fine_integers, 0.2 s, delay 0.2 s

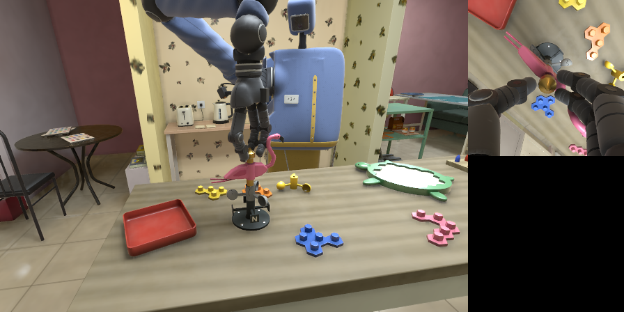R 775 -203 205, 1 0 -100, -89 45 -1, 28, tips 0 -26 176, 15 25 179, -15 25 178. Camera 1355 -154 403, -93 -14 -34, -14 99 -4
77474,-20327,20489,-16425,26690,-78,2803,0,-2564,17646,1517,2501,17863,-1517,2478,17841

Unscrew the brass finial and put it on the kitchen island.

77298,-20450,20497,-4864,30988,-74,2782,0,-2576,17644,1517,2437,17852,-1517,2440,17839
